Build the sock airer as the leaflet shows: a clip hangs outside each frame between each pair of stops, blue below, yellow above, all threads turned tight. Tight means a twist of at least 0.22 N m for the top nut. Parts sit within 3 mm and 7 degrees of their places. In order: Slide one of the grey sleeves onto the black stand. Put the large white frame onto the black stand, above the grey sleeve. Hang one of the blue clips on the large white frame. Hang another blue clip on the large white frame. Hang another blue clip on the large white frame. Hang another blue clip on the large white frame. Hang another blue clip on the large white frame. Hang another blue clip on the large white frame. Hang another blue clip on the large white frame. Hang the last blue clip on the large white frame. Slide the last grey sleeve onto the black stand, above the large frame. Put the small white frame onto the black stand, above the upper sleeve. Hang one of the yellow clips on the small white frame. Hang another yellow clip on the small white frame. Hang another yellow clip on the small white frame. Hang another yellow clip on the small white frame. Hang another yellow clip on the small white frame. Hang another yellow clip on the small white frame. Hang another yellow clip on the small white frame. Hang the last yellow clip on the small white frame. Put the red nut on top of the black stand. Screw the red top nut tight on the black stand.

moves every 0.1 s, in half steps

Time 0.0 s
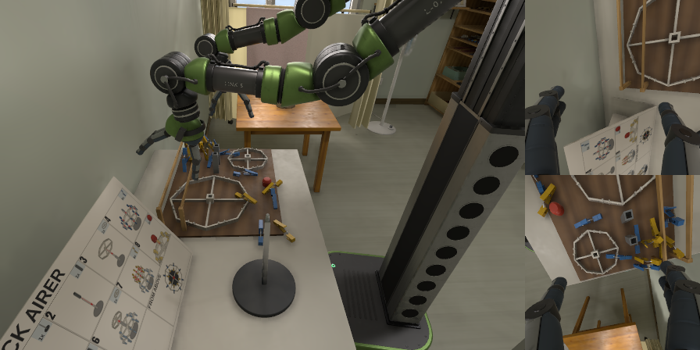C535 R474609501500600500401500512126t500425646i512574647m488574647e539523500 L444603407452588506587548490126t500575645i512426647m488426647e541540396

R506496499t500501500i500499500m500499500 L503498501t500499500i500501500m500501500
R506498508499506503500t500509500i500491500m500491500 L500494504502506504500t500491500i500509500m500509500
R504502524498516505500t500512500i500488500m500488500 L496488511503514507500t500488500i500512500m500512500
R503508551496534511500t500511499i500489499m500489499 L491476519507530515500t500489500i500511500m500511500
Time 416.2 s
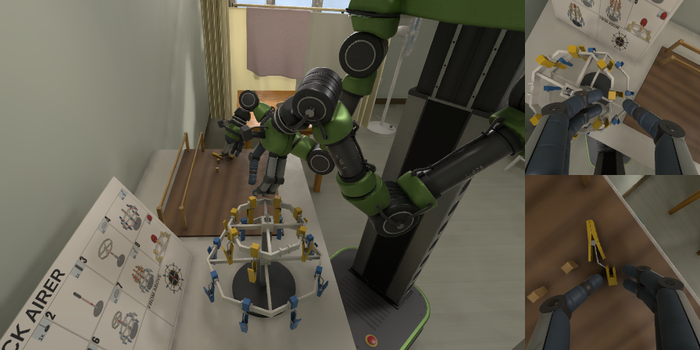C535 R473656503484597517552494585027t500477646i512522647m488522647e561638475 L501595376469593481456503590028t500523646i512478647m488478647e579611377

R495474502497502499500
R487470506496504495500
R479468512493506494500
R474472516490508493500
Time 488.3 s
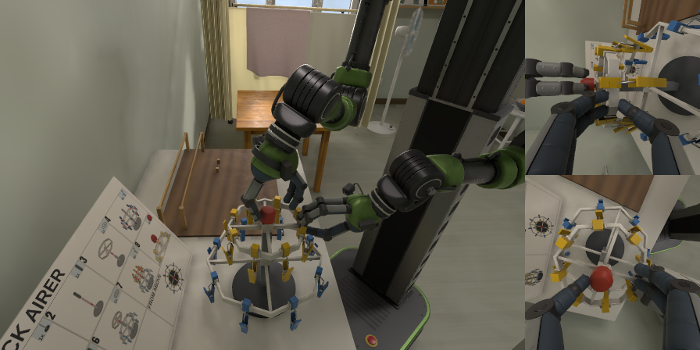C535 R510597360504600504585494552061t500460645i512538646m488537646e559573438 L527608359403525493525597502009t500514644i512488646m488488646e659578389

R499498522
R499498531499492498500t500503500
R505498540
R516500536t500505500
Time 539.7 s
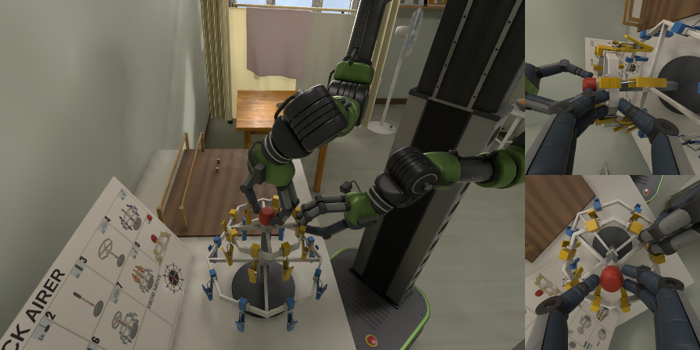C535 R507599358500600500585500448031t500473645i512522646m488521647e556567425 L527608360404525489525597503009t500514644i512488646m488488646e660578388

Rt500501500
Rt500501500i500502500m500504500
Ri500502500
Rt500499500i500502500
Ri500502500
R501500502500480500500m500501500
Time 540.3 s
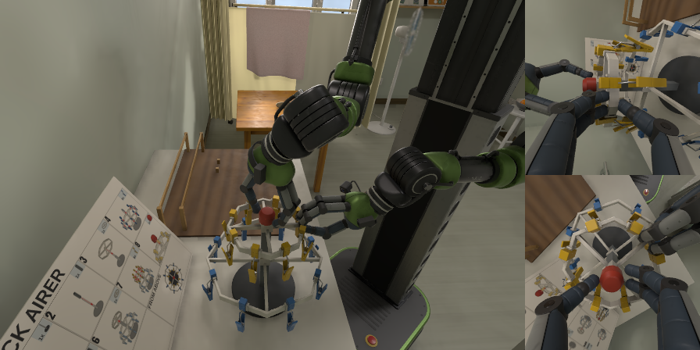C535 R507599358500600500585500448036t500473645i512525646m488526647e555567425 L527608360404525489525597503009t500514644i512488646m488488646e659578388

R499498503500444500500
R500498504500412500500
R500498504500394500500
R502498504500388500500
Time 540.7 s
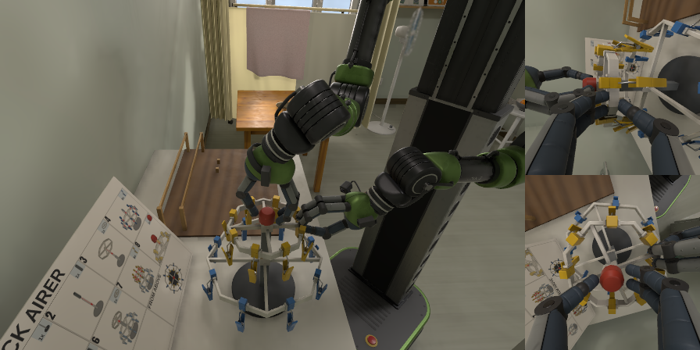C535 R507599358500600500598500480037t500472645i512526646m488526647e558570431 L527608360404525489525597503009t500514644i512488646m488488646e659578388

R501498502498388501500
R501498502497388499500
R501498502497388499500
R499498503498408501500
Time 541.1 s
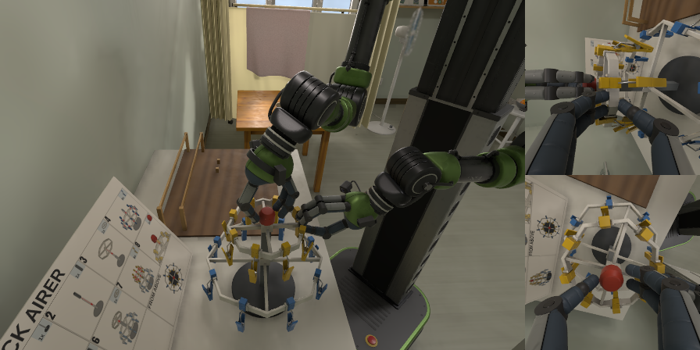C535 R507599358501600500585499553037t500472645i512526646m488526647e559573439 L527608360404525489525597503009t500514644i512488646m488488646e659578388

R499498503498444501500
R501498502498476501500
hold
hold
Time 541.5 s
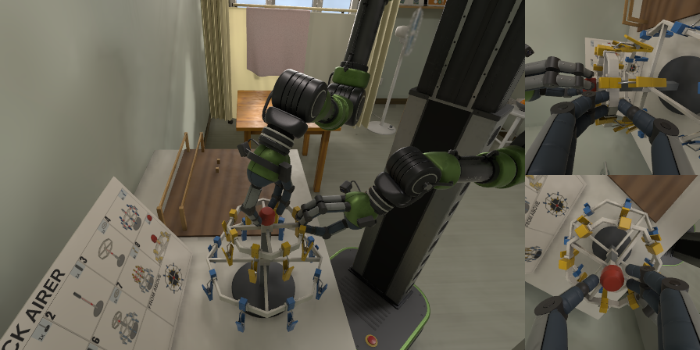C535 R506599358500600500568500573037t500472645i512526646m488526647e558574441 L527608360404525489525597503009t500514644i512488646m488488646e659578388

hold
hold
hold
R502500504
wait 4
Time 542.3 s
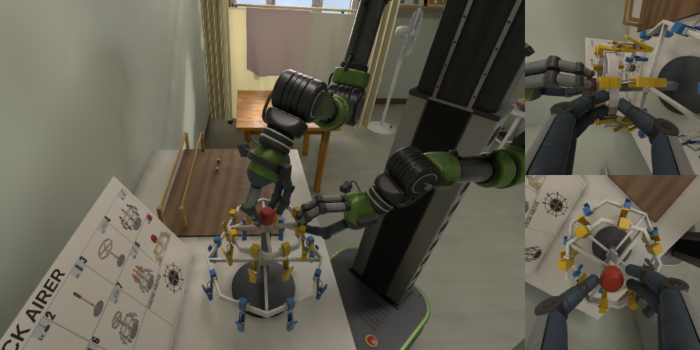C535 R506599358500600500569500573037t500472645i512526646m488526647e559574441 L527608360404525489525597503009t500514644i512488646m488488646e659578388

Rt500504500i500496500m500495500
hold
Rt500504500i500496500m500495500
Rt500499500i500496500m500495500
R503498503i500496500m500495500
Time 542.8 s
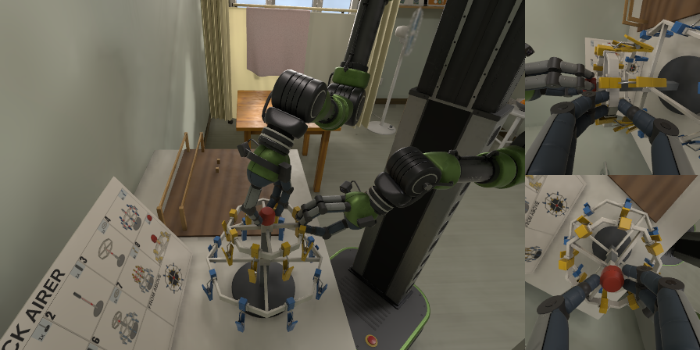C535 R506599358500600500569500573029t500474645i512521646m488520647e559574441 L527608360404525489525597503009t500514644i512488646m488488646e659578388

Ri500496500m500495500
Ri500496500m500498500
Ri500496500m500500499
Ri500496500
Rt500507498i500496499m500493498
Rt500516495i500489496m500486496
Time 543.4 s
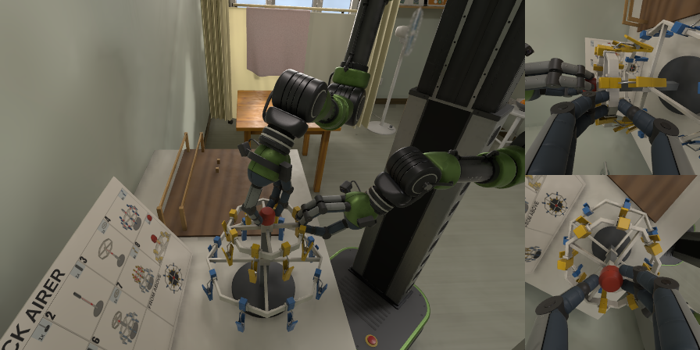C535 R506599358500600500569500573026t500474645i512517647m488517646e559574441 L527608360404525489525597503009t500514644i512488646m488488646e659578388

Rt500524491i500483493m500481493
Rt500517494i500487495m500486495
Rt500515495i500489496m500488496
R501498502500518500500
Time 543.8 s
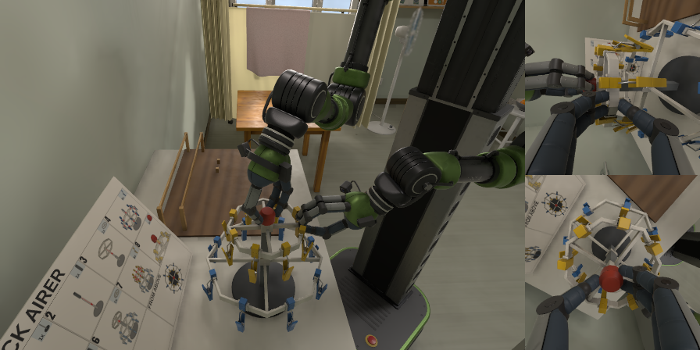C535 R506599358501600500569500573024t500476645i512517646m488516646e559574441 L527608360404525489525597503009t500514644i512488646m488488646e659578388

R501498502500552500500
R503498501500584500500
R501498502501602502500
R501498502501608502500
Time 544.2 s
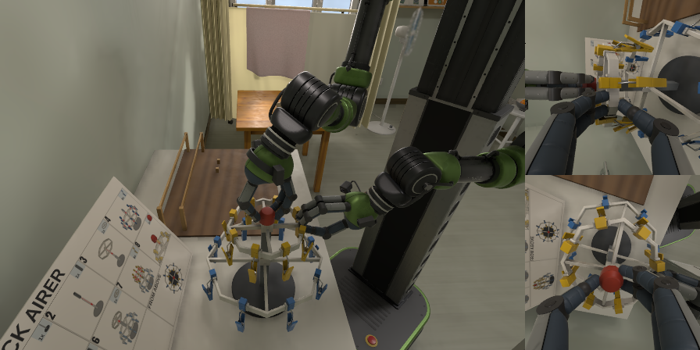C535 R507599358501600500592499540024t500476645i512517646m488517646e559573438 L527608360404525489525597503009t500514644i512488646m488488646e659578388

R501498502501610502500
R501498502501610502500m500487495
R501498502501610502500t500515495i500488495m500486495
R499498503501594502500t500518494i500486494m500484494
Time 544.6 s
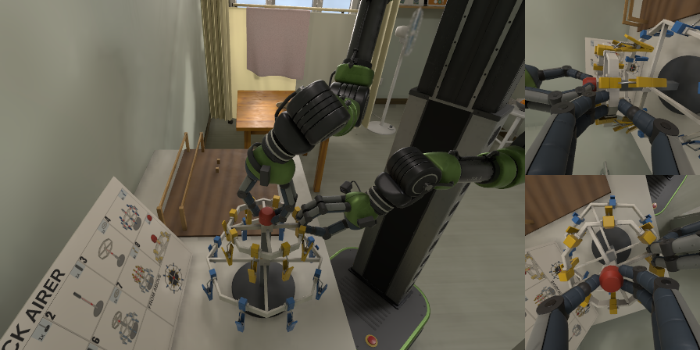C535 R507599358500600499595499468024t500476644i512517646m488517646e557569429 L527608360404525489525597503009t500514644i512488646m488488646e659578388

R500498504501558502500t500520493i500484493m500483493
Rt500521492i500483493m500482492
R500498504500506500500t500520492
hold
